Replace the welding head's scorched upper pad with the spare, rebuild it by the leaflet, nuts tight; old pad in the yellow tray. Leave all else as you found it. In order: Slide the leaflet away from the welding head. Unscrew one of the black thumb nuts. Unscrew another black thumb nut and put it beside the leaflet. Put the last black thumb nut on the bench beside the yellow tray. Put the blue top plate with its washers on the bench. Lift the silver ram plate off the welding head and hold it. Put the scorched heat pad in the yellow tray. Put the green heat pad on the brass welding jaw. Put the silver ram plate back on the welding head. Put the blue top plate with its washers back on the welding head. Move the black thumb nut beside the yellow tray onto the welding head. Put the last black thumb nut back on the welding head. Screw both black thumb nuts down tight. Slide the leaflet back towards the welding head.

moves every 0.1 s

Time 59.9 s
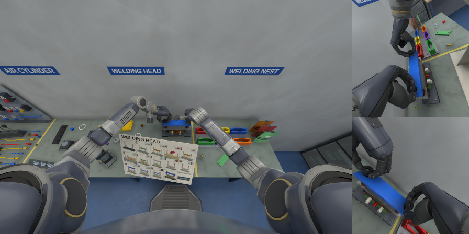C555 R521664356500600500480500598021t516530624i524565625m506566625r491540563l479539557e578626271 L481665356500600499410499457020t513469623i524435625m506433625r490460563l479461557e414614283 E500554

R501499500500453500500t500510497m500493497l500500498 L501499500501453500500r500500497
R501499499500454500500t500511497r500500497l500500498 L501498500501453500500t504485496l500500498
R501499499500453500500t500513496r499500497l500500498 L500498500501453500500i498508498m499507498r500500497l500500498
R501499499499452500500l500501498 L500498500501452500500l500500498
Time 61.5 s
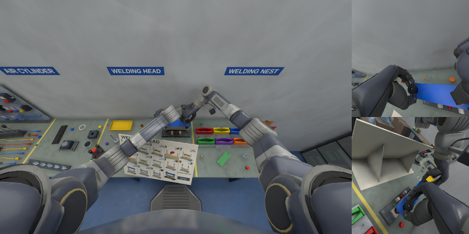C555 R521664356500600501406500467025t516527624i523566625m506567625r490540559l478539554e577602300 L482664356500600500555500417026t515474624i524432626m506433625r490460561l478460555e438624281 E500554

Lm500499500r500500502l501500501
Li500499500r500500502l501500502
Rt500502500 Lr500500502l500500502
R499500498500501500500t500502499 L499499499500502500500t500501500r500500502l500500502
R500500498500518500500e514507489 L499500499500519500500r500500502
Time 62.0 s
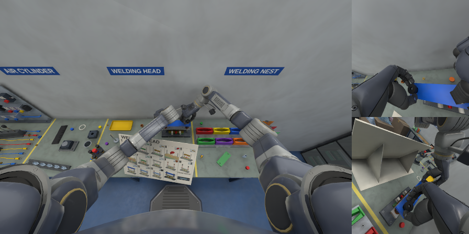C555 R520665356500600501404500471025t516526624i523566625m506567625r490540559l478539554e577603299 L482664356500600500551500414028t515475624i524432626m506432625r490460564l478460558e438624280 E500554

R500500499500540500500 L499500499500541500500e473506480
R500500498500550500500 L499499498500550500500r500500501l500501501
R499499497500550500500 L500498498501549499500
R499498498500548500500 L500499499501547499500e472492495
